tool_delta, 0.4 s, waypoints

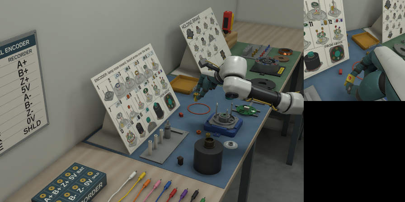R 176 644 1290, -39 92 11, -8 -15 99, 3, tips 15 35 124, 16 61 125, 6 45 63, -10 43 56, -22 42 51. Base. Camera 797, 0 46 89, 100 0 0

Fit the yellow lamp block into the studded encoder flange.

R501499501500500500497t502512496i502489496m500500500r500500500l501499500 B557596361
